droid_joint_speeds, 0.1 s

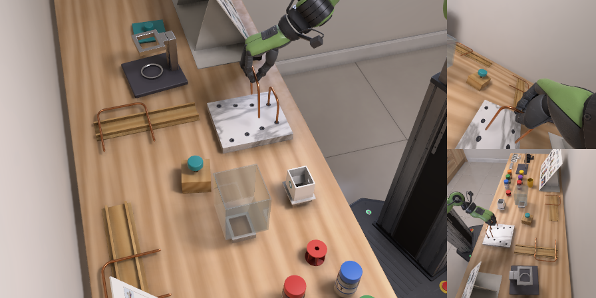R joints -28 45 131 -69 65, 370 -342 167, 15 -4 -99, 85 -50 15, 0, tips 16 42 124, 24 53 125, 6 51 125, -10 41 60. Torso joints 892. Base. Camera 1010 455 1067, -37 -54 -76, -82 57 0

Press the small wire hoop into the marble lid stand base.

[0.02, -0.21, -0.11, 0.04, -0.21, 1.00, 0.000, 0.000, 0.000, 0.000, 0.000, 0.000, 0.000, 0.000, 0.000, 0.000, 0.000, 0.000, 0.000, 0.000, 0.000, 0.00]
